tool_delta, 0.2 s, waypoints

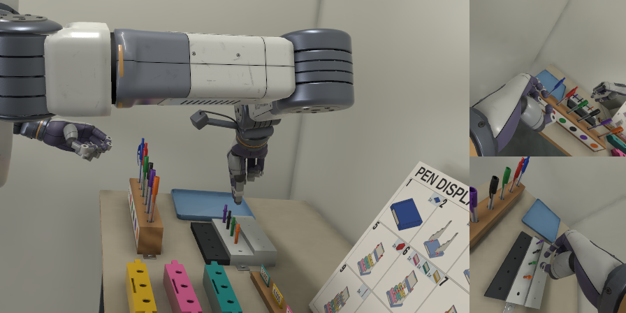R 51 357 1161, 9 100 1, -13 0 99, 4, tips 15 33 124, 16 60 125, 6 44 74, -10 40 66, -21 39 59. L -254 346 1323, 77 34 -54, -58 0 -82, 7, tips 18 -31 106, 18 -63 108, 6 -44 74, -10 -41 66, -22 -39 60. Camera 1245, 3 23 97, 99 -13 0

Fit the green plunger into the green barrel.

R504501534500500500501t500501500i500501500m500500500r500500499l500500500 L500500500500500500501t500500501i500500500m500500500r500500500l500500500
